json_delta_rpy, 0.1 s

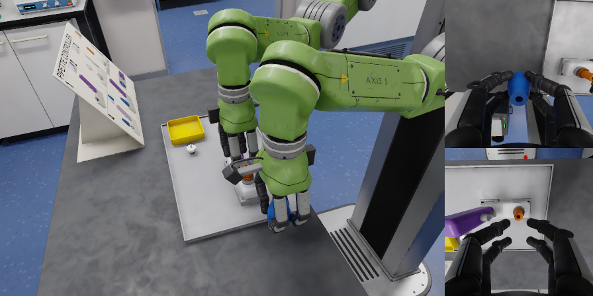R 485 59 128, 0 0 -100, 0 100 0, 26, tips 18 -21 146, 18 21 146, -18 21 146, -18 -21 146. L 467 229 135, 0 0 -100, 0 -100 0, 17, tips 18 16 146, 18 -17 145, -18 -15 146, -18 15 146. Base. Camera 622 532 570, -16 -75 -65, -96 27 -7

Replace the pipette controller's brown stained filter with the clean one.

{"right": {"position": {"x": -0.1, "y": -0.5, "z": -5.4}}, "left": {"grip": 0.01}}
